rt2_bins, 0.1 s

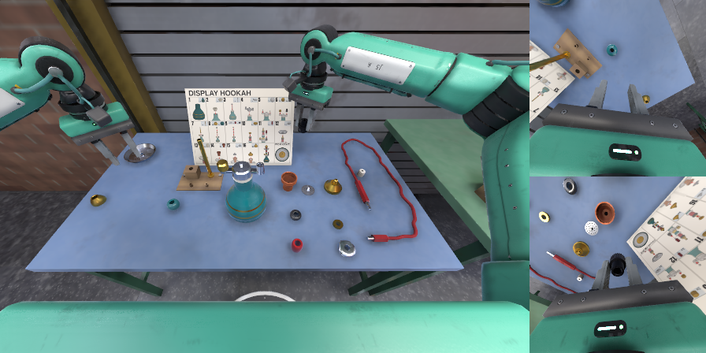R 640 -126 231, 1 1 -100, 63 78 1, 29. L 480 363 236, 0 0 -100, -64 77 0, 40. Base. Head 0 48. Camera 134 1 543, 67 0 -75, 0 -100 0

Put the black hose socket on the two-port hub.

0 121 135 132 128 128 153 255 128 128 128 128 128 128 163 128 128 128 128 128
